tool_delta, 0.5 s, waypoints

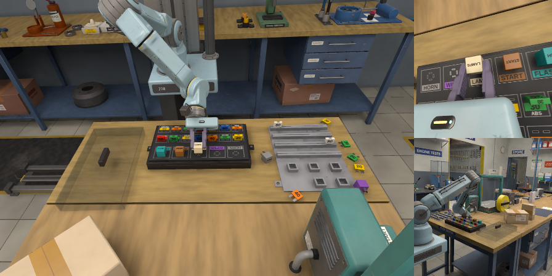R -66 553 597, -2 57 -82, -100 -1 2, 25. Base. Camera 1485, -3 66 75, 100 5 0

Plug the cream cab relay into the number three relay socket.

R492501505500500500490 B500500500
